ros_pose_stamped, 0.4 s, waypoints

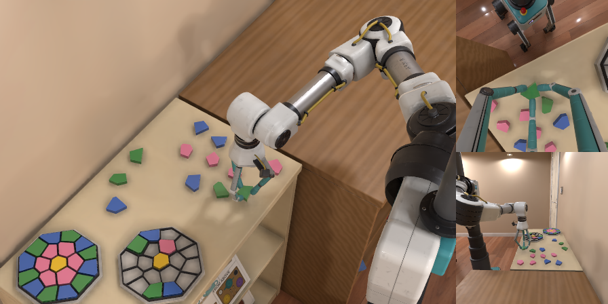R 426 -223 44, 0 0 -100, 91 41 0, 26, tips 0 -19 199, 17 10 199, -17 11 199. Base. Camera 54 676 1418, 26 -57 -78, -90 -43 1
pose: {position: {x: 0.4255, y: -0.2229, z: 0.0443}, orientation: {x: 0.541, y: 0.841, z: -0.002, w: 0.000}}
gripper: {position: 0.0261}
thumb: {thumb_x: 0.0000, thumb_y: -0.0188, thumb_z: 0.1987}
index: {index_x: 0.0170, index_y: 0.0097, index_z: 0.1986}
middle: {middle_x: -0.0167, middle_y: 0.0110, middle_z: 0.1988}
base: {forward: 0.0000, left: 0.0000, turn_left: 0.000}

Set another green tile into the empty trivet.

pose: {position: {x: 0.4398, y: -0.1605, z: 0.0443}, orientation: {x: 0.194, y: 0.981, z: -0.001, w: 0.000}}
gripper: {position: 0.0115}
thumb: {thumb_x: 0.0000, thumb_y: -0.0084, thumb_z: 0.1957}
index: {index_x: 0.0050, index_y: 0.0037, index_z: 0.1946}
middle: {middle_x: -0.0057, middle_y: 0.0010, middle_z: 0.1938}
base: {forward: 0.0004, left: -0.0003, turn_left: 0.000}
